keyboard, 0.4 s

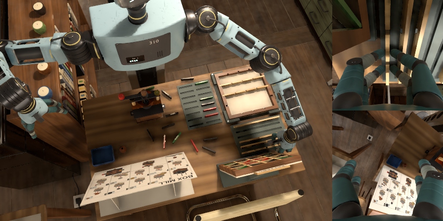R -439 879 307, 0 100 0, 73 0 68, 112, tips 19 -66 131, 19 66 131, -19 66 131, -19 -66 131. L 493 1216 296, 0 100 0, -22 0 98, 8, tips 19 12 131, 19 -12 131, -19 -12 131, -19 12 131. Base. Camera 1232, -2 93 36, 100 2 0

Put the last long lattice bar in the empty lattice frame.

L> x8 thumb 0 -8 -3 index 0 11 -3 middle 0 11 -3 ring 0 -11 -3
